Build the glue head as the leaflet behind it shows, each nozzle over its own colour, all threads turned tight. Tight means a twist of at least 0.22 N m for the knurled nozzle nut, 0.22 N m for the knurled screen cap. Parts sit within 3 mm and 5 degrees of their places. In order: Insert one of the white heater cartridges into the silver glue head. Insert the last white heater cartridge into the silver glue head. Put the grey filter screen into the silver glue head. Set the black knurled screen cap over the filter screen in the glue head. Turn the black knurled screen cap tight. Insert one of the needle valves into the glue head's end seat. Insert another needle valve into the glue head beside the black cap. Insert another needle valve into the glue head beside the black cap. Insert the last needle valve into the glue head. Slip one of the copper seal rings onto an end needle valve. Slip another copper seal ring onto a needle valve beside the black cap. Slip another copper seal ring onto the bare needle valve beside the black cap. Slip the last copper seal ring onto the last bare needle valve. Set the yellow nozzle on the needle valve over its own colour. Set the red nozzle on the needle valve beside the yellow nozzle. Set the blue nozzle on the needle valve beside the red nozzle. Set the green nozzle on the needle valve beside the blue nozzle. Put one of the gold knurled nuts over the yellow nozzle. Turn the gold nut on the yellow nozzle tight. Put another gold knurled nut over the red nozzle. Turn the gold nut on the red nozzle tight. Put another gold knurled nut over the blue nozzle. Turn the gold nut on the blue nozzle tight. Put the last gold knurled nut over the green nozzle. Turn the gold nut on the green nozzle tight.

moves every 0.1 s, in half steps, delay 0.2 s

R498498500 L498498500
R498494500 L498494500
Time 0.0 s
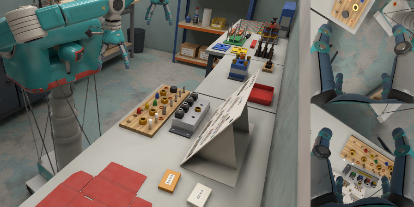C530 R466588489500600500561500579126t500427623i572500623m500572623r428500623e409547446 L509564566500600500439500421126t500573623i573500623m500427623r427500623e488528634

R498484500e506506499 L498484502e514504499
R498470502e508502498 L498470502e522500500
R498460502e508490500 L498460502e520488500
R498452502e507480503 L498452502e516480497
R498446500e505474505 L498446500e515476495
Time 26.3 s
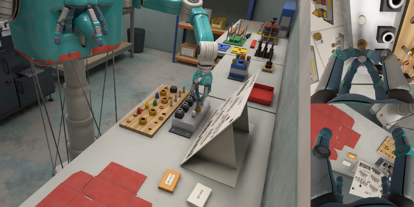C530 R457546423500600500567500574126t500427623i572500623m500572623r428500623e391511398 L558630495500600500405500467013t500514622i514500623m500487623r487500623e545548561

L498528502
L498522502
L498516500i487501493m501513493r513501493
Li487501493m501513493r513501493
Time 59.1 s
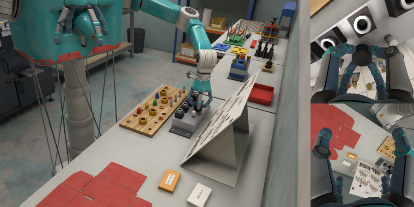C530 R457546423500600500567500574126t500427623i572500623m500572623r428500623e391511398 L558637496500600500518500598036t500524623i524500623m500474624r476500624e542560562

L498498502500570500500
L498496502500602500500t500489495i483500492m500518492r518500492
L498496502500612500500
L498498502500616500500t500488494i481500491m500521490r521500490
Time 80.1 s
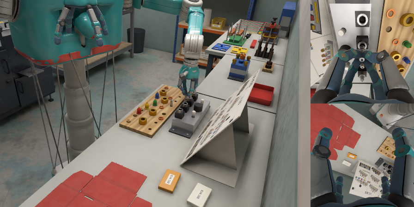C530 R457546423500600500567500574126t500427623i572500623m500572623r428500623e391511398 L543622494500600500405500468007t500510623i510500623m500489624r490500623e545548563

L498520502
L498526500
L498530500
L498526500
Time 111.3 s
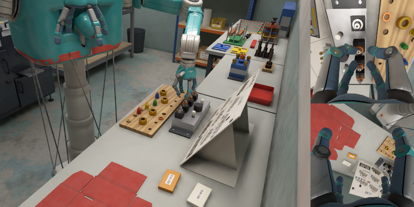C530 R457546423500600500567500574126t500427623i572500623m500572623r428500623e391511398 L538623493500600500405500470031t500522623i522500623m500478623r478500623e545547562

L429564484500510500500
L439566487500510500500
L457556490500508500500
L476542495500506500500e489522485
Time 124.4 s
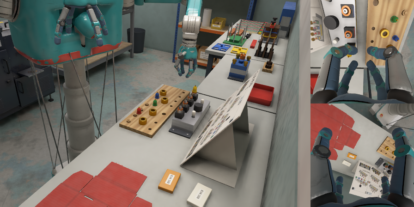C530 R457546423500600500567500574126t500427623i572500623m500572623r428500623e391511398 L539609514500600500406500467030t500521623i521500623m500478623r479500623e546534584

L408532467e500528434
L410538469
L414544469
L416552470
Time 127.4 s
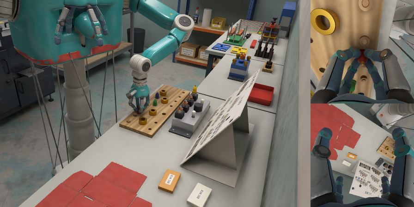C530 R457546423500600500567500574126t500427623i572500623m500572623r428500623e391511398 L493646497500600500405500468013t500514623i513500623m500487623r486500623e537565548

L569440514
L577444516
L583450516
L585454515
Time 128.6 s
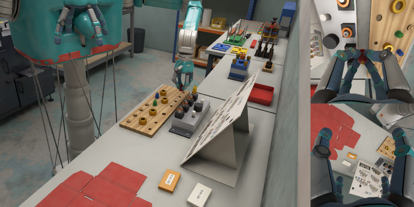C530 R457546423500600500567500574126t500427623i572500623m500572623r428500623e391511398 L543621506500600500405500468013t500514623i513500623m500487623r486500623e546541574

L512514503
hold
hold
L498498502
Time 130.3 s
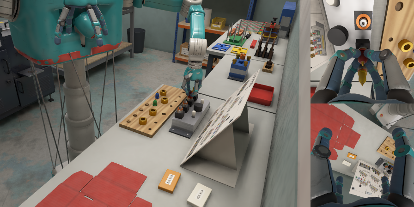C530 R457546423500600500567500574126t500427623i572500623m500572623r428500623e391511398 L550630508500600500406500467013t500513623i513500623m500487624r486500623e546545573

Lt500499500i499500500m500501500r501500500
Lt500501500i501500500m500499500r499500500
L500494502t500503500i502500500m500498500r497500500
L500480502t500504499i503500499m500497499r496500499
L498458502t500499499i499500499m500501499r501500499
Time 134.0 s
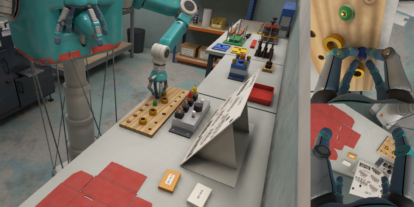C530 R457546423500600500567500574126t500427623i572500623m500572623r428500623e391511398 L513648536500600500405500467021t500517623i517500623m500484623r482500623e542557590

Lt500495500i495500500m500505500r505500500
Lt500501500i501500500m500500499r505500500
Lt500497498i496500498m500505497r503500498
L500494502t500494496i491500495m500511494r508500495
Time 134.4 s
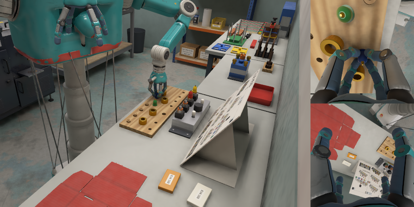C530 R457546423500600500567500574126t500427623i572500623m500572623r428500623e391511398 L513648536500600500405500467015t500514624i514500624m500486624r485500624e542557590

L500480500t500492497i489500495r508500495
L504460494t500493497e508472496
L517444475
L532436456
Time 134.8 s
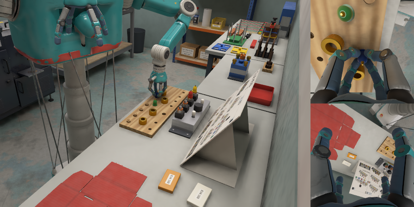C530 R457546423500600500567500574126t500427623i572500623m500572623r428500623e391511398 L513647536500600500405500467014t500514623i513500623m500487623r486500622e542556590

L543438442
L548444433
L550450427i490500495m500511495r509500496
L552454425
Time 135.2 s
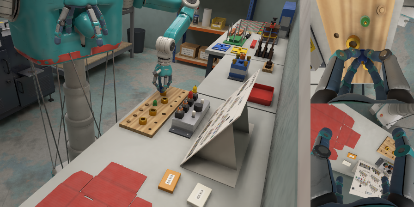C530 R457546423500600500567500574126t500427623i572500623m500572623r428500623e391511398 L520633525500600500406500467013t500514623i513500623m500487623r486500622e545546584

L556460423i489500495
L556466423t500492496i489500494
L554476425m501512494
L550484429r510500495
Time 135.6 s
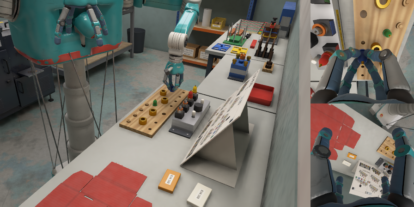C530 R457546423500600500567500574126t500427623i572500623m500572623r428500623e391511398 L532625509499600500406499467013t500514623i513500623m500487623r486500623e546544573

L539500446i489500494
L524510467i488500494
L511510485
L502502498t500491496m501513494r511500495
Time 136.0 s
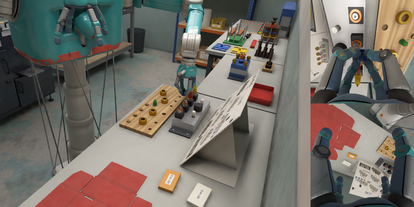C530 R457546423500600500567500574126t500427623i572500623m500572623r428500623e391511398 L541623496499600500406499467013t500514623i513500623m500487623r486500623e546545564

Lm501513493r511500494
Lt500491495i487500493m501513493
hold
hold
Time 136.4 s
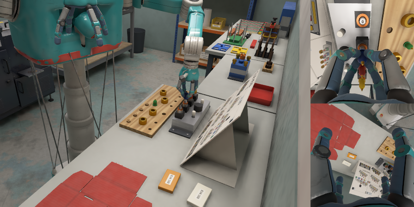C530 R457546423500600500567500574126t500427623i572500623m500572623r428500623e391511398 L543624494500600500406500467013t500514623i513500623m500487623r487500622e545546562

hold
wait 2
L498502502
L498508500500502498500
L498516500
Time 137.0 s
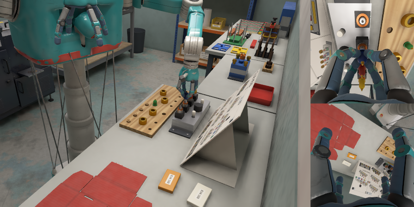C530 R457546423500600500567500574126t500427623i572500623m500572623r428500623e391511398 L543624494500600500406500467013t500513623i513500623m500487623r487500622e545546562

L498518500
L498516502
L500512502
L500506502
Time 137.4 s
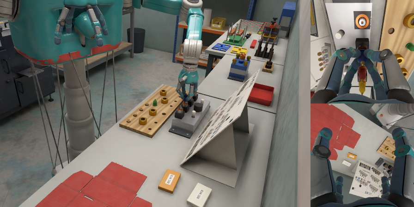C530 R457546423500600500567500574126t500427623i572500623m500572623r428500623e391511398 L543628494500600500405500468013t500513623i513500623m500487623r487500622e545548561

L498500502
hold
hold
Lt500493497i490500495m501510495r508500496
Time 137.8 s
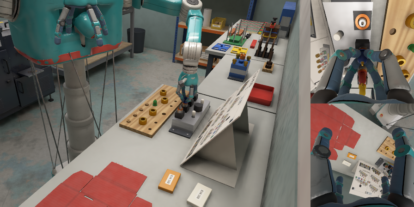C530 R457546423500600500567500574126t500427623i572500623m500572623r428500623e391511398 L543630494501600500405500468013t500513623i513500623m500487623r487500622e545549561

L498498502500498502500t500498499i497500499m500504499r503500499
Lt500501500i501500500m500499500r499500500
L500494500t500502500i502500500m500498500r498500500
L500480500t500503500i503500500m500497500r497500500
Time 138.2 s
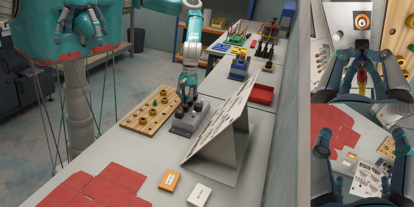C530 R457546423500600500567500574126t500427623i572500623m500572623r428500623e391511398 L543630494500600500405500468013t500514623i513500623m500487623r486500622e545549562

L498460500t500499500i499500500m500501500r501500500e504472502
L494438504500504500500t500504500i504500500m500495500r496500500
L488426509500508500500t500505500i505500500m500494500r495500500
L475434517500514500500i506500500
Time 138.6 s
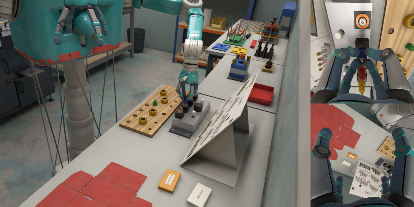C530 R457546423500600500567500574126t500427623i572500623m500572623r428500623e391511398 L543624494500600500405500467018t500516623i515500623m500485624r484500623e545544562

L458452530500518500500
L440480543500522500500
L429506550500526500500
L425528552502528500500
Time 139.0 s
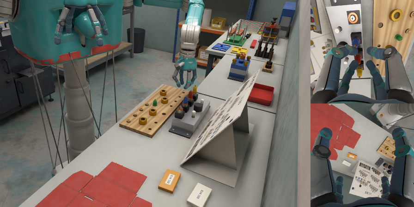C530 R457546423500600500567500574126t500427623i572500623m500572623r428500623e391511398 L536613499500600500402500478029t500521623i521500623m500479624r479500623e546538569

L427542550500528500500r499500500
L434554546500528500500
L440562543500528500500
L448568537500524500500
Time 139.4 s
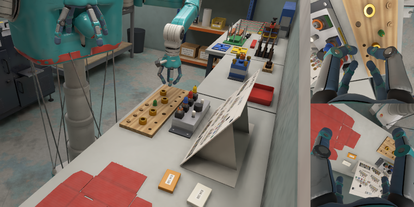C530 R457546423500600500567500574126t500427623i572500623m500572623r428500623e391511398 L522618508500600500400500496029t500521623i521500623m500479624r479500623e546540572

L459568528500520502500
L475558517500516502500
L488544509500510500500e495524490
L494522504
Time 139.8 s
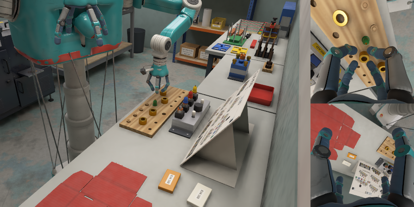C530 R457546423500600500567500574126t500427623i572500623m500572623r428500623e391511398 L511634516499600500401499516029t500521623i521500623m500479624r478500623e545552573

L498504500
hold
hold
L500508500
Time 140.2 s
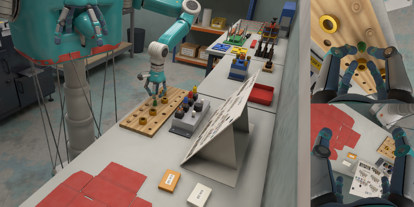C530 R457546423500600500567500574126t500427623i572500623m500572623r428500623e391511398 L510639517500600500402500519029t500521623i521500623m500479624r478500623e545553572

L500520500
L500530502
L500532502t500496500i496500500m500505499r503500500
L498528500t500495500i495500500m500506499r504500500
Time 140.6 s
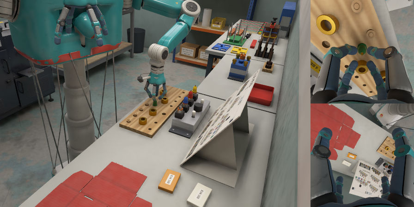C530 R457546423500600500567500574126t500427623i572500623m500572623r428500623e391511398 L510643517500600500402500519029t500521623i521500623m500479624r478500623e544556571

L498522500t500495500i495500500
Lt500495500i495500500m500505500r504500500
L500502502t500495500i495500500m500504500r504500500
Lt500495500i495500500m500504500r504500500
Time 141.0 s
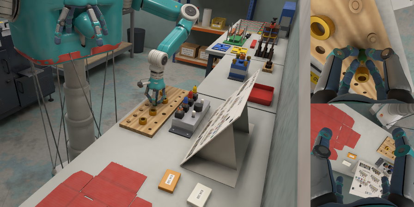C530 R457546423500600500567500574126t500427623i572500623m500572623r428500623e391511398 L510648517500600500402500519018t500516623i517500623m500484623r482500623e543559571

Lt500501500i494500500m500499500r504500500
Lt500501499i499500499m500500499r504500500
Lt500496498i496500498m500504498r502500499
L500494500t500492497i491500495m500510496r507500496
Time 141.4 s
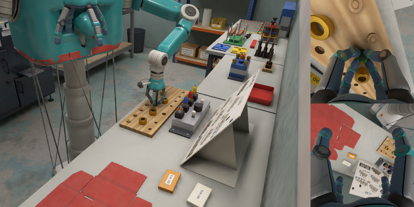C530 R457546423500600500567500574126t500427623i572500623m500572623r428500623e391511398 L510648517500600500402500519017t500514624i514500624m500485624r485500623e543559571

L504478494500496500500t500489496i486500493m500514494r512500494
L509460485500492500500t500491496r511500494
L524446467500484500500i488500494
L537436446500476498500
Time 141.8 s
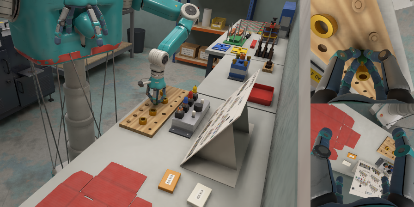C530 R457546423500600500567500574126t500427623i572500623m500572623r428500623e391511398 L511644516500600500401499516013t500513623i513500623m500486623r486500623e544557570

L546436433500472500500r510500495
L550440427500468500500
L554444425500466500500t500493496i490500495m500510495r508500496
L554450423500468500500
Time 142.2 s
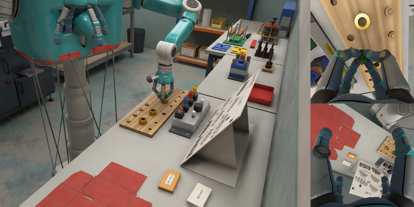C530 R457546423500600500567500574126t500427623i572500623m500572623r428500623e391511398 L521632502500600500400500496013t500513623i513500623m500486623r486500623e545550564

L554458425500470500500
L550468429498474498500
L539488444498480498500
L526504465500488498500
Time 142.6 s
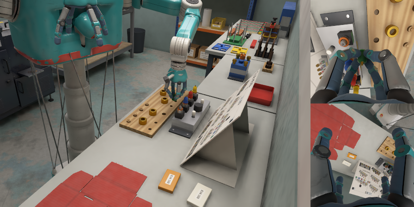C530 R457546423500600500567500574126t500427623i572500623m500572623r428500623e391511398 L532623486500600500404500473013t500513623i513500623m500486623r486500623e543547554

L511506485500494500500
hold
L498498502
hold
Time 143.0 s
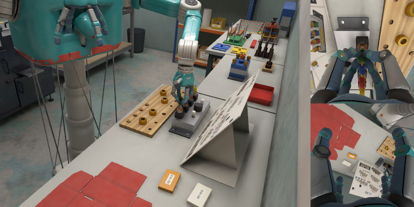C530 R457546423500600500567500574126t500427623i572500623m500572623r428500623e391511398 L536624481500600500405500468013t500513623i513500623m500486623r486500623e542549550

L498500500
L498504500
L498508500m500511495r507500497
L500514500
L500518500
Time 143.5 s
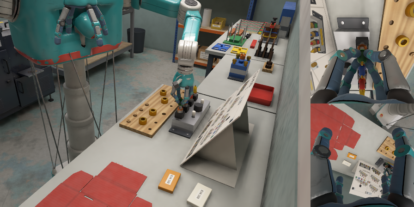C530 R457546423500600500567500574126t500427623i572500623m500572623r428500623e391511398 L536626481500600500405500468013t500513623i513500623m500486623r486500623e542550549

L498516502
L498512502
hold
hold
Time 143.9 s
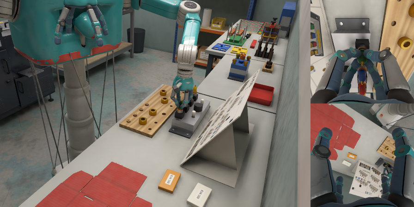C530 R457546423500600500567500574126t500427623i572500623m500572623r428500623e391511398 L536629481500600500405500468013t500513623i513500623m500486623r486500623e541552549

hold
Lt500496498i495500498m500506497r504500498
Lt500499500i499500500m500501500r501500500
Lt500501500i501500500m500499500r499500500
L498494500t500503500i503500500m500497500r497500500
L498478500t500504500i504500500m500496500r496500500
L498454502t500499500i499500500m500501500r501500500
L497430510t500506500i507500500m500494500r494500500
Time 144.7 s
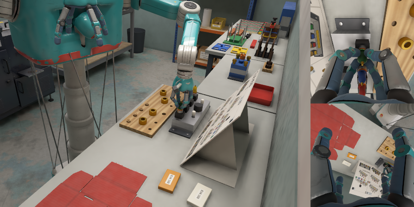C530 R457546423500600500567500574126t500427623i572500623m500572623r428500623e391511398 L536629481500600500405500468018t500515623i515500624m500484623r483500623e541551549

L493418524t500513500i513500500m500488500r488500500
L487430549
L480456575r492500500
L477484593e514472579
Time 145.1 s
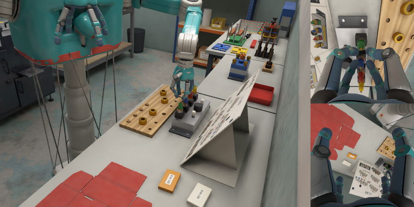C530 R457546423500600500567500574126t500427623i572500623m500572623r428500623e391511398 L535615484500600500405500468034t500524624i523500624m500477623r476500623e544542556

L475506601e509486584
L474524604e505496588
L473534602500498500500
L473542600
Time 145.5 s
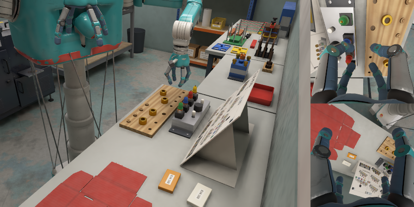C530 R457546423500600500567500574126t500427623i572500623m500572623r428500623e391511398 L531612501500600500405500468045t500529623i529500624m500471624r471500623e546539569

L477542595
L477552595
L477556591
L479560585
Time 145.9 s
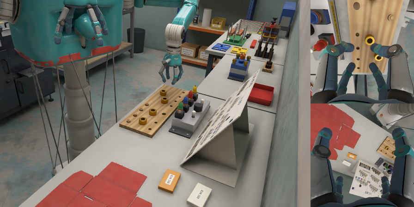C530 R457546423500600500567499574126t500427623i572500623m500572623r428500623e391512399 L526621522500600500406500467045t500529623i529500624m500471624r471500623e545540587

L482560577
L487552557
L490542537
L497522516
